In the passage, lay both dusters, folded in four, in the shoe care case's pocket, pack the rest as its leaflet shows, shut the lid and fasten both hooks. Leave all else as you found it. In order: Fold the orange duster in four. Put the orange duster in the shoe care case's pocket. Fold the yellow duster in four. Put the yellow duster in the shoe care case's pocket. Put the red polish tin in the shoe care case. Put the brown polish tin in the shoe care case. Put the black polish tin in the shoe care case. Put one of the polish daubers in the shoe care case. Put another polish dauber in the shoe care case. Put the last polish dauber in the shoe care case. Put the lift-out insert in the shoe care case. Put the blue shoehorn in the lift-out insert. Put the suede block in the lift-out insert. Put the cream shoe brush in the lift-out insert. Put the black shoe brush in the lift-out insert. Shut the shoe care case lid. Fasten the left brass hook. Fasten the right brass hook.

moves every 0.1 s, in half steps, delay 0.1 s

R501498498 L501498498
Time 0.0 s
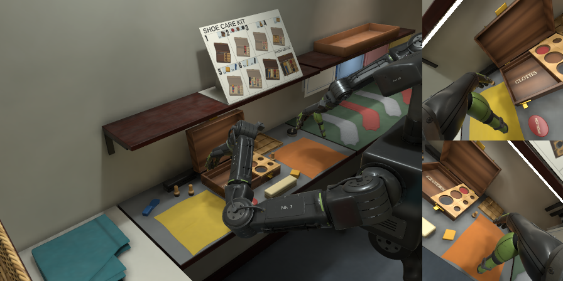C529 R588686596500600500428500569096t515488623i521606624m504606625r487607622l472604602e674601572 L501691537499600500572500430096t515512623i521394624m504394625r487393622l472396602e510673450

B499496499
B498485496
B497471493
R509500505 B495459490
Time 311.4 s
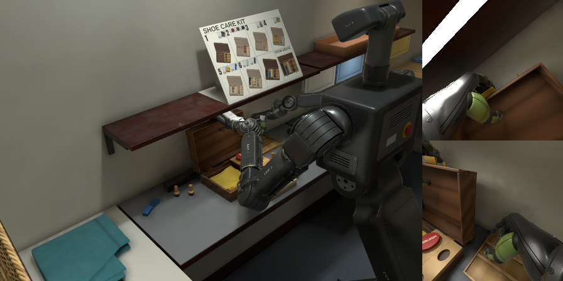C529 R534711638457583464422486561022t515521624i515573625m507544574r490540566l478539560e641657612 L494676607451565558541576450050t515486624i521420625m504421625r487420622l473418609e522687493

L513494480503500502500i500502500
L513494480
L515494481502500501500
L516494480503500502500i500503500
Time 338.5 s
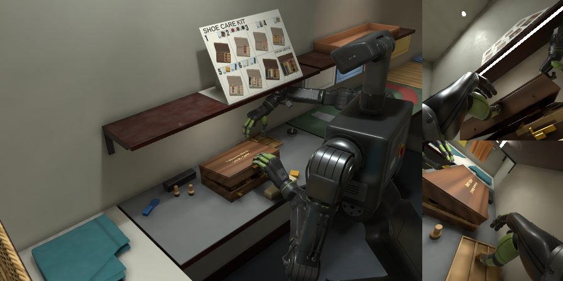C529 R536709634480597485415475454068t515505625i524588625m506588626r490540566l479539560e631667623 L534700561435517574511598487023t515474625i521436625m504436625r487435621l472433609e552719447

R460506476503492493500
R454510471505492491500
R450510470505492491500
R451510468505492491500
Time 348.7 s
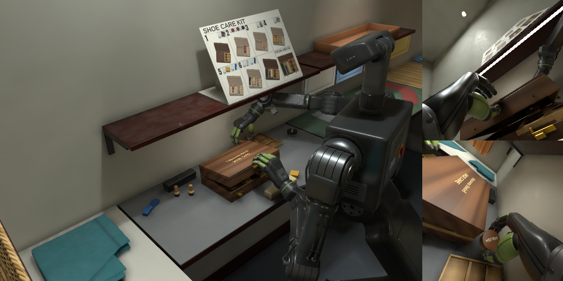C529 R522714628485598486414480454042t515516624i524574625m506573625r490543556l478542551e617669620 L534700561435517574511598487023t514474624i521436625m504436625r487435621l472433609e552719447

R540484511498510506500
R542486508496512505500 Lt501498500
R542488508496512505500
R542488505499512504500e556490507
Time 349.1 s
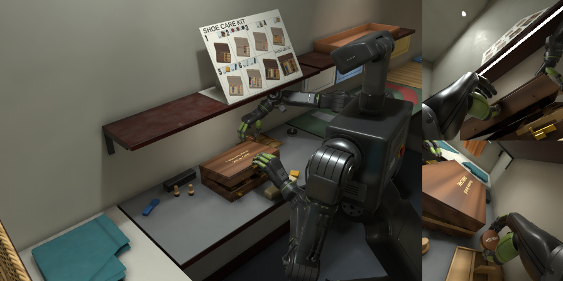C529 R530711631479596485411474462042t515516624i524574625m506573625r490543556l478542551e629670622 L534700561435517574511598487023t515474625i521436625m504436625r487435621l472433609e552719447

R541490500498512503500e557486505
R541490494498512503500
R538494487497512500500
R536496477498512499500
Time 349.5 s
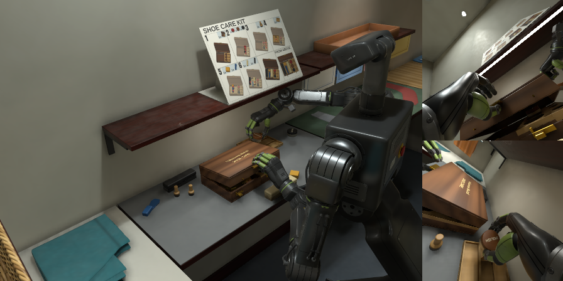C529 R539709631474596486409471470042t515516624i524574625m506573625r490543556l478542551e642667622 L533700561435517574511598487023t515474625i521436625m504436625r487435621l472433609e552719447

R531498471500510497500
R528496471500508497500
R523496478498506499500
R515498484498504499500
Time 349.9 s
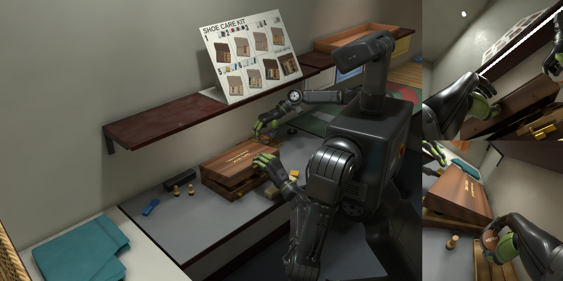C529 R546708627475596487406472478042t515516624i524574625m506573625r490543556l478542551e652664622 L533700561435517574511598487023t515474625i521436625m504436625r487435621l472433609e552719447

hold
hold
Lt501498499
hold
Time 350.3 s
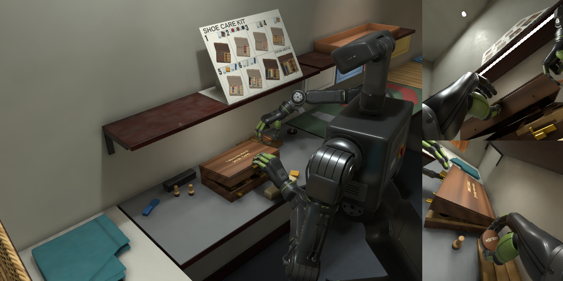C529 R548709625475596487406473480042t515516624i524574625m506573625r490543556l478542551e654663622 L533700561435517574511598487023t515474625i521436625m504436625r487435621l472433609e552719447

Lt500497499i500504500m500504500r500504500l500504500
L500496497t500499500
L497492498498500499500t500497500i500499500m500499500r500505500l500504500
L493480502497502498500t501490498i500501499m500499500
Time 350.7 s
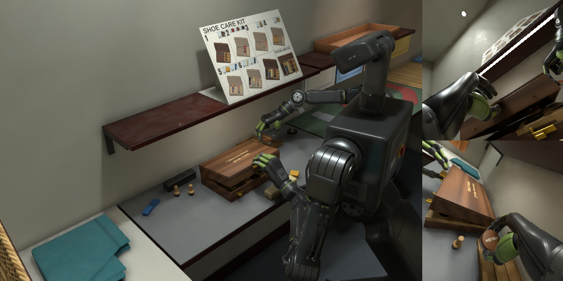C529 R548709625475596487406473480042t515516624i524574625m506573625r490543556l478542551e654663622 L533700561435518574511598486020t515474625i521439625m504439625r487439622l472437609e552719447

L491466505497502498500t501481495i500506498m500501499
L490458510497500498500t502477492i500510497m500504498
L487454513498500496500m500504498
L483452517497502495500t501487495i499506498m500504499r500502500l501503500
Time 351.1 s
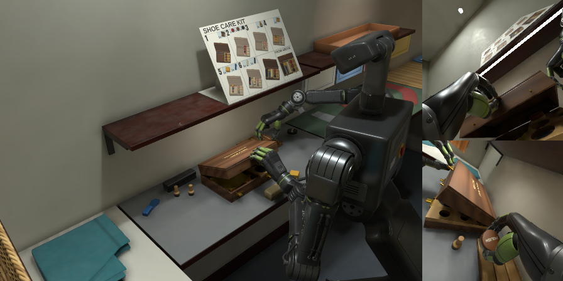C529 R548709625475596487406473480042t515516624i524574625m506573625r490543556l478542551e654663622 L531693563436521574513598484003t516460621i521443623m504440624r487441621l472438609e553719448

L482450519495502496500t501490497i499507498
L481450521498500493500t501489497i499508498m500503500r500502500l500503500
L478452521500500490500i500509497m500503499r500503500l500502500
L477454522503500490500m500504499r500504500l500503500
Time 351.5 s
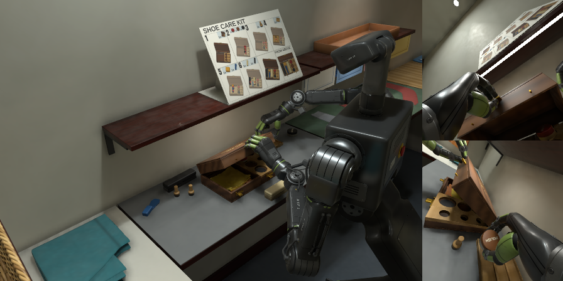C529 R548709625475596487406473480042t515516624i524574625m506573625r490543556l478542551e654663622 L527683568438526574518597481002t515460622i520444624m504442624r487442622l472442609e554720455

L476458524505498491500t501492497i500505498m500502500
L473464527506496492500t500500501i500500501m500500501r501502499e486494550
L471466530506496492500t500502501i500498501m500498501r501495499l500494500e470490550
R500498497 L471470530506498492500t500510504i500495502m500496502r500494500e463486547
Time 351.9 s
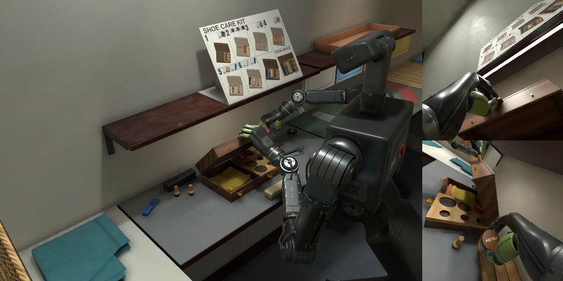C529 R548708625475596487406473480042t515516624i524574625m506573625r490543556l478542551e654663622 L521674575438527574525596485000t515457621i521445624m504444624r488446621l473444609e552719466

L472476529506498492500t500511503i500495501e472486542
L476480524505498494500t500511503e486488537
L487488513t500507501m500499500r500499500
L496494502
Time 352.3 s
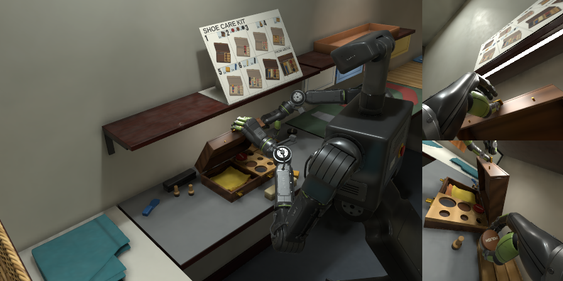C529 R548709625475596487406473480042t515516624i524574625m506573625r490543556l478542551e654663622 L516670581439528574530595489013t515469625i521440625m504441625r487440621l472438609e547716475

Lt500501500
hold
L496494502501500498500t500499500
L490486510504498498500t500498500e486492517
L484484513e473486522
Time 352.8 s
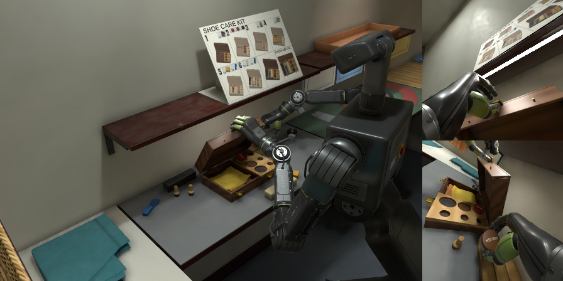C529 R548709625475596487406473480042t515516624i524574625m506573625r490543556l478542551e654663622 L515669581439528574530595489015t515470625i521440625m504440625r488440621l472438609e546716476

L483486515t500497499e469484519
L486490514t500496499e476486517
L487490513t500496499
L488492511
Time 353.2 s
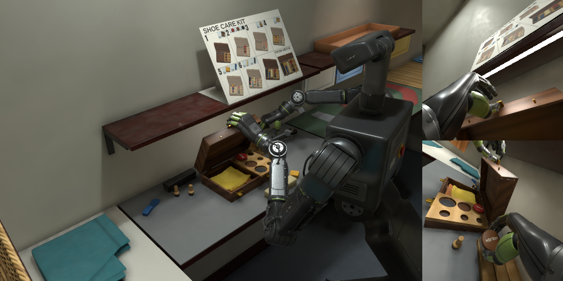C529 R548709625475596487406473480042t515516624i524574625m506573625r490543556l478542551e654663622 L512667585438527574531595491013t515468625i521440625m504440625r488440621l472438609e541713480

L490492510t500497499
L490494510
L491494508
L491494508
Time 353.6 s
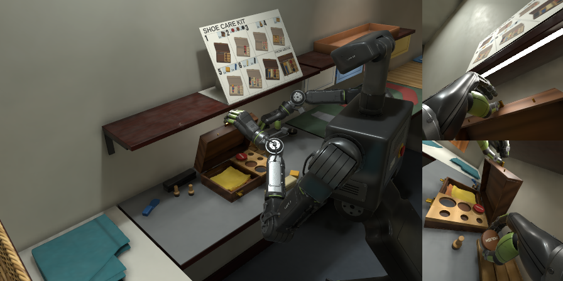C529 R548709625475596487406473480042t515516624i524574625m506573625r490543556l478542551e654663622 L509666588438527574531595491010t515466624i521440625m504440625r488440621l472438609e539712483

L492494507t500499500
L493494505
L493496505
L493496505
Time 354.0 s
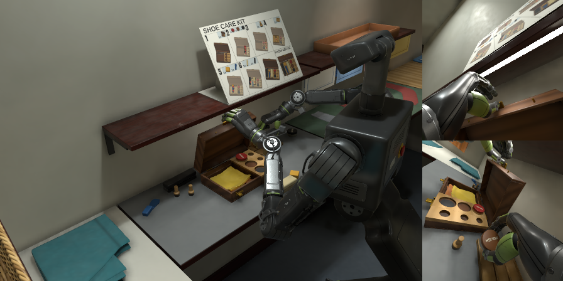C529 R548709625475596487406473480042t515516624i524574625m506573625r490543556l478542551e654663622 L507665590438527574531595491010t515465624i521440625m504440625r488440621l472438609e538711485

L496496505
Lt500500501
L498498499
hold
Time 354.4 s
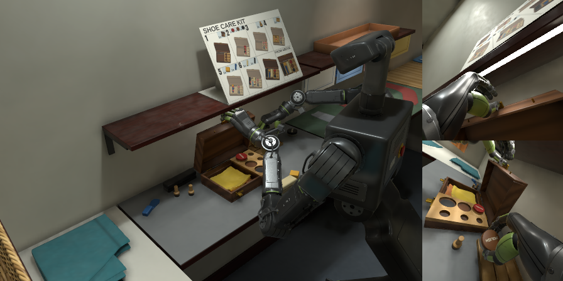C529 R548709625475596487406473480042t515516624i524574625m506573625r490543556l478542551e654663622 L506665592438527574531595491010t515465624i521440625m504440625r488440621l472438609e538710486

Lt501501500
hold
hold
L512502484499502504500
L524506470498502509500
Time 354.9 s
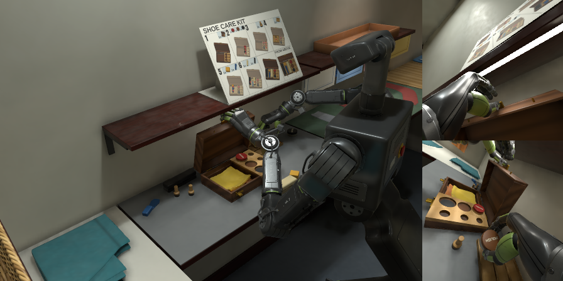C529 R548709625475596487406473480042t515516624i524574625m506573625r490543556l478542551e654663622 L506665592438527574530595491011t515466625i521440625m504440625r488440621l472438609e538710486

L527510466502502507500
L525512469505500507500
L515516481509498507500
L504520495511500509500
